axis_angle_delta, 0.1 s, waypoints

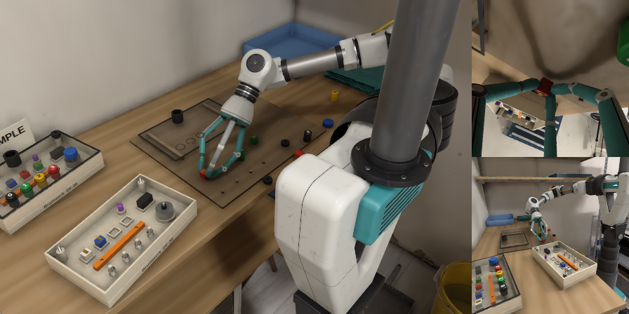R 448 -117 34, -9 70 -71, -99 -12 1, 12, tips 0 -24 200, 5 4 200, -6 4 200. Base. Camera -127 376 711, 54 -55 -64, -71 -70 0

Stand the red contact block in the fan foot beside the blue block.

position: -0.1 0.0 -0.5; rotation: -0.99 0.11 0.08 0.3; gripper: 0.0; thumb: 0.0 0.3 -0.1; index: -0.2 -0.3 -0.1; middle: 0.1 -0.3 -0.1
base: 0.0 0.0 0.0
